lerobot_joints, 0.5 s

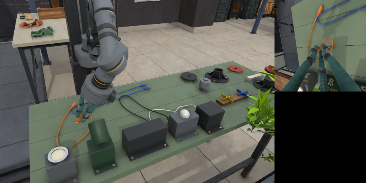R joints 5 4 41 94 -48 75 -48, 523 -184 888, -31 -36 -88, -58 81 -12, 18. Torso joints 715. Base. Camera 1127 -250 1391, -74 38 -55, 44 90 4
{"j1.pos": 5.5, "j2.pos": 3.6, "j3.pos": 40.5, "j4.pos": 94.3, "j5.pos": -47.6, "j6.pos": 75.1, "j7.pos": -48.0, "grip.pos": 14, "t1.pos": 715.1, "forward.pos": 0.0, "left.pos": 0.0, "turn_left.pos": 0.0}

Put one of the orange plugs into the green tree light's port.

{"j1.pos": 3.7, "j2.pos": -1.9, "j3.pos": 38.4, "j4.pos": 109.2, "j5.pos": -66.1, "j6.pos": 53.8, "j7.pos": -47.0, "grip.pos": 0, "t1.pos": 715.1, "forward.pos": 0.0, "left.pos": -0.1, "turn_left.pos": 0.0}
